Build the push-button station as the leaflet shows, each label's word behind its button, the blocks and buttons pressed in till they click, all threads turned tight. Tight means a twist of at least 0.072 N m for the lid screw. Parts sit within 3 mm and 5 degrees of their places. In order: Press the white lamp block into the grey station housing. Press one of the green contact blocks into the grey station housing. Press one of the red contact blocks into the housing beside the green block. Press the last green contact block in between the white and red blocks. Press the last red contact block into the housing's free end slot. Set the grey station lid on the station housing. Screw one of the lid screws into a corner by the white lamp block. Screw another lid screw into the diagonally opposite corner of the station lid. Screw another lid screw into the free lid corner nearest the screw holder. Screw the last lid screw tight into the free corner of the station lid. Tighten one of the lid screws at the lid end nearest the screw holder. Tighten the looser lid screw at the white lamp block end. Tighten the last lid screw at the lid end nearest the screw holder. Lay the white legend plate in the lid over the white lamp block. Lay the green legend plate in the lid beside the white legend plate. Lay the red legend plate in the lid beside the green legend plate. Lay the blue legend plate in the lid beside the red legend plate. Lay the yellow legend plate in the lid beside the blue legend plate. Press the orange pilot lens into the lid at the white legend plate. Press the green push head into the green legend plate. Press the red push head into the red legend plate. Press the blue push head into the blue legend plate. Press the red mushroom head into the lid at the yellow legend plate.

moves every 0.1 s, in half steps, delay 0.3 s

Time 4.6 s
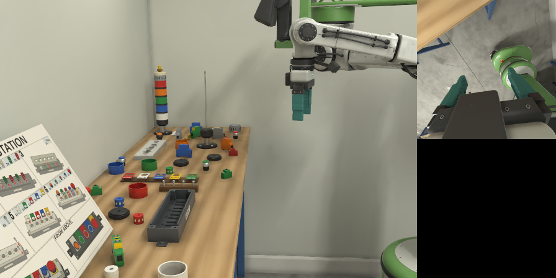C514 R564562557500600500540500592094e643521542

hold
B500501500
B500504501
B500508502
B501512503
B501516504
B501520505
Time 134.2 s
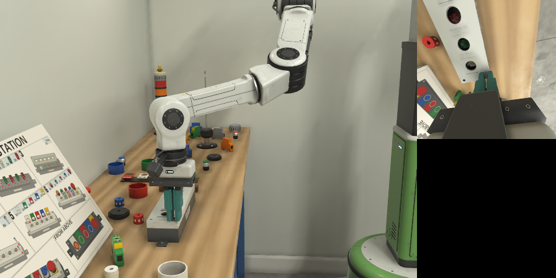C514 R478603480500600500594500466007e548524526

R498500500500610500500
R498500500500610502500
R498500500500610502500
R498500500500610500500
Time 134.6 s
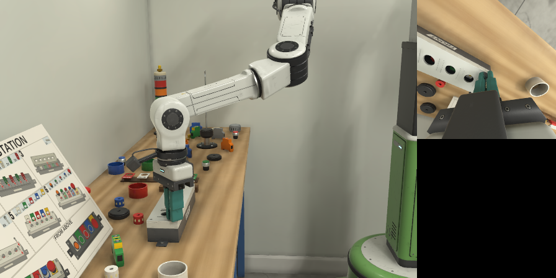C514 R478603479500600500530500405007e548520524

R498500502500608500500
R498500502500608500500
R498498502500610500500e498494496
R498498502502610500500
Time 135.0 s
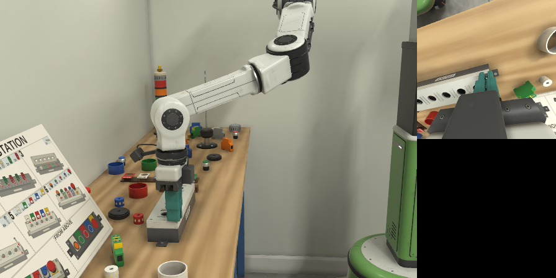C514 R478603479500600500451500413007e548517522

R498498502502610500500
R500498502500610500500
R500498502500610500500
R500498502500608500500
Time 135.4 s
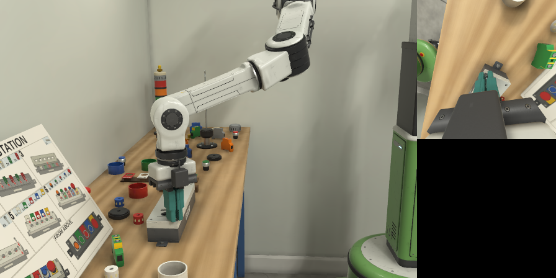C514 R478603479500600500403500477007e547515521

R500498502502608500500
R500498502502610500500
R500498502500604500510
R500498502500572500509
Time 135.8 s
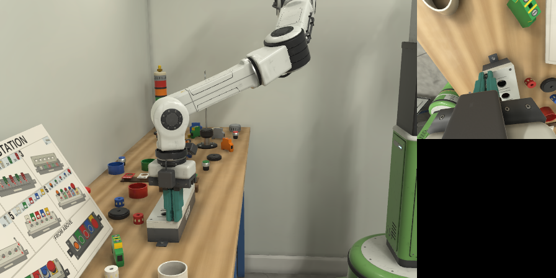C514 R478603479500600500416500555007e547512520

R500498502500536500500
R500498502500514500500
hold
hold
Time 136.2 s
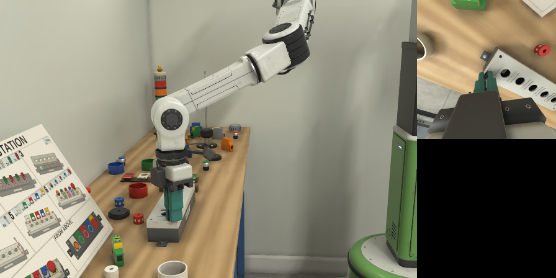C514 R478603479500600500448500585009e546510520

hold
hold
R502482502500494500503e508500496
R500466508500484500500
R499460526500466500500
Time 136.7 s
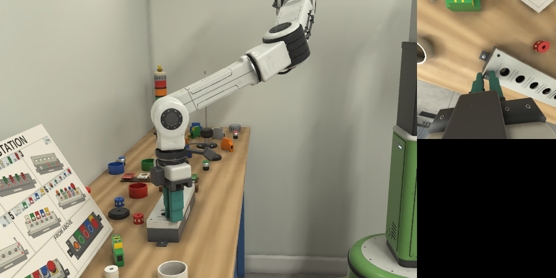C514 R478603480500600500449500586016e546510520

R497466544500450500500
R495472560500434500500
R493480568500422500500
R493488568502414500500
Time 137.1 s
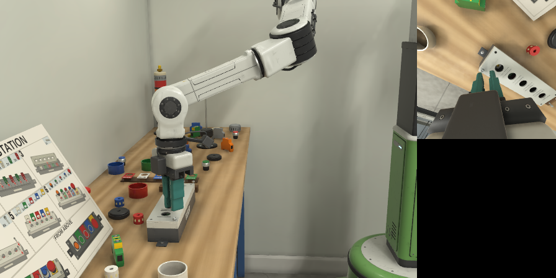C514 R477596485500600500431500572019e552508518

R495492566502410500500
R495494564500410500500e514524506
R495494562500410500500e512530508
R493496558502410500500e508532510
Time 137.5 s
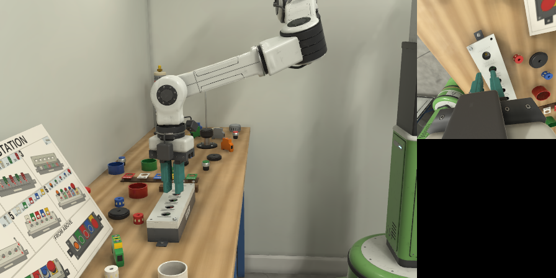C514 R476592499500600500402500518019e557508517

R495496556502410500500e506534512
R495498558500408500500e506536514
R495498558500408500500e504540516
R495500558500410500500e502544520
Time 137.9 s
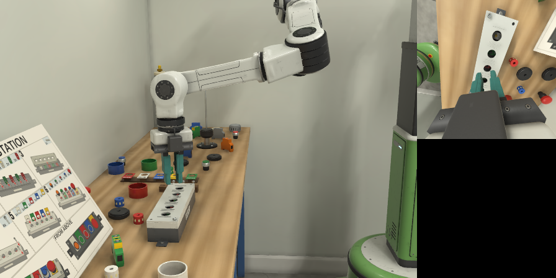C514 R475591512500600500412500453019e559515519

R495500558500410500500
R495500558500410500500
R493502560500410500500
R493502564500410500500
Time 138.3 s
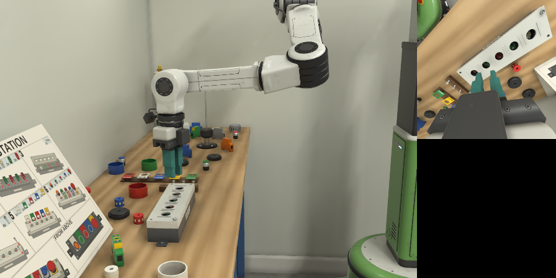C514 R474591525500600500461500408019e560524523

R495504566500410500500e491560540
R495504568500412500500
R494506572500414500500e487538530
R494508572500424500500e484512512
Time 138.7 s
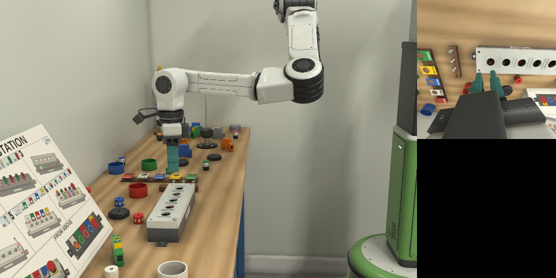C514 R473592539500600500527500404019e559536530

R493512568500438500500e482508510
R495516560500460500500e484516516
R497518552500480500500
R499520534
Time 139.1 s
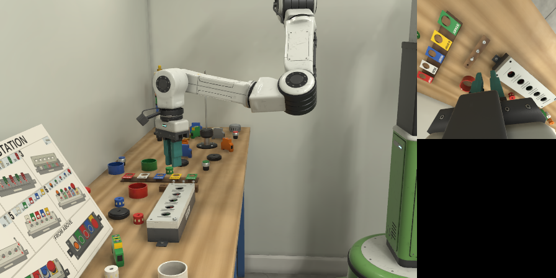C514 R472594554500600500574500433019e555541535

R498518518
R498512506
R500504502
hold
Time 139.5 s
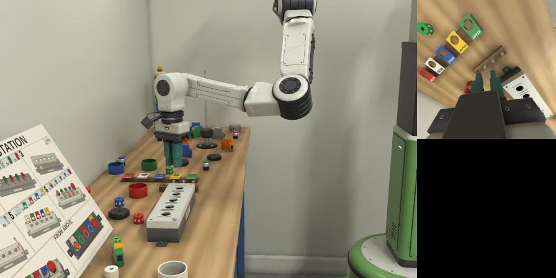C514 R471598562500600500580500440019e554545539

hold
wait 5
R498516500
R498534500500498500500
R498540500
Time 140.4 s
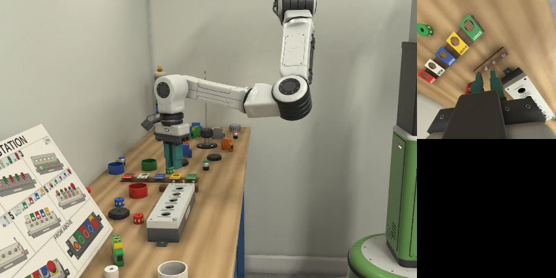C514 R471599562500600500580500440019e554545539

R498536498
R498528500
R498518502
R500510500
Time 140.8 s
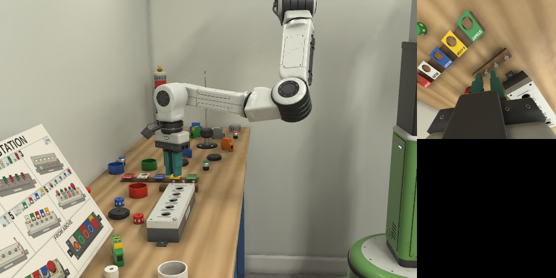C514 R471606562500600500581500441019e554547541

R500506500
hold
R500500500
R500500500500500500481
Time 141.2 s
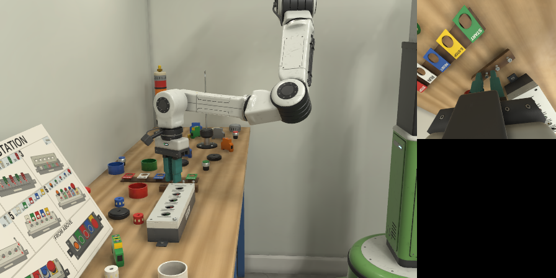C514 R471609562500600500581500441019e554547541

hold
hold
hold
hold
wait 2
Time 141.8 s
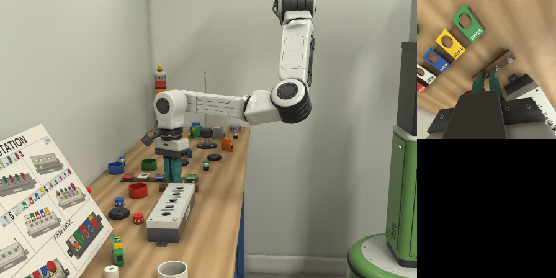C514 R471609562500600500581500441009e554547541

hold
R502478500
R502456500500498500500
R500436498502488500500
R500426496502472500500e494478480
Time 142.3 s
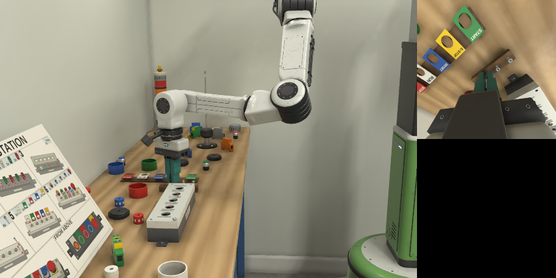C514 R471608562500600500581500441008e554547541

R502428484500444500500e491454462
R501440470500420498500e495444454
R501460458500408498500e503464470
R503476450500406500500e512480482
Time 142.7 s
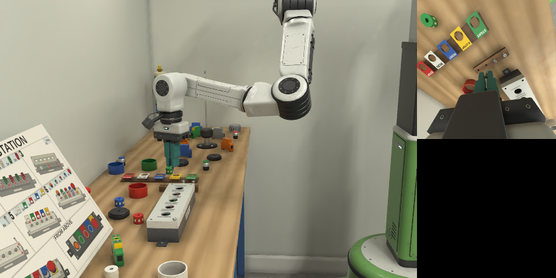C514 R471593560499600500592501461008e553541536

R503490446500412500500e516496496
R503498446500420500500e514512508
R503510452500434500500
R503516458500450500500
